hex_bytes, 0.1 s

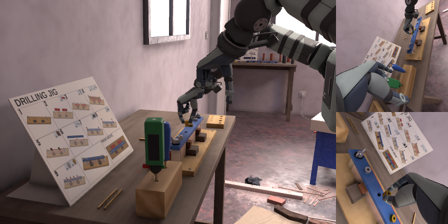R 65 311 1174, 0 100 0, -100 0 1, 5, tips 13 27 105, 13 51 106, 5 38 53, -8 36 47. L 104 150 780, 0 100 1, 69 1 -72, 48, tips 13 2 105, 12 -80 106, 5 -36 62, -9 -34 55. Base. Camera 432, 0 23 97, 100 0 0

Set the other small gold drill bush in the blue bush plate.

81080D830800800800FFF80080080080080080080080080080080080080080080080080080069D800800800800800800800800800800800800800800800
